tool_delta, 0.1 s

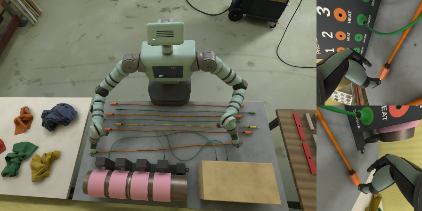R -564 1161 254, -53 85 -1, 3 0 -100, 24, tips 12 14 104, 13 65 105, 5 37 62. L 410 1160 293, 53 85 3, -6 0 100, 24, tips 13 -14 105, 13 -64 106, 6 -36 62. Base. Camera 2059, -8 89 45, 100 9 0

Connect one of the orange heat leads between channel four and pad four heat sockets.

R503500507500500500494t500505500i500495500m500500500 L505501506500500501493t500494500i500506500m500500500 B500500500
